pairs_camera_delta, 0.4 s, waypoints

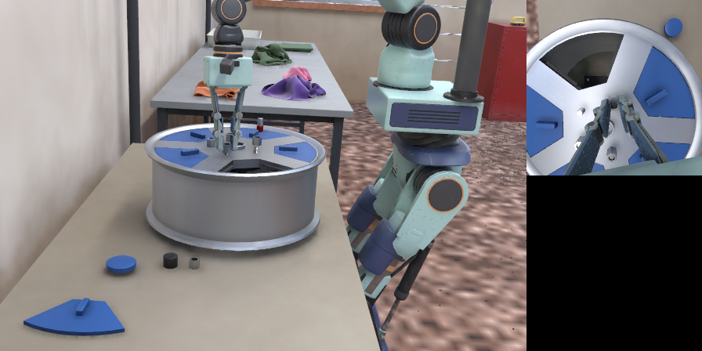R -80 -76 1296, -3 97 23, -96 4 -29, 18. Base. Camera 567, 5 -94 -33

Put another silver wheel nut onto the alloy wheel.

position x=+1 y=+1 z=+1 rotation rx=-2.4 ry=+52.1 rz=+17.7 grip=-18 | base forward=+0 left=+0 turn_left=+0.0
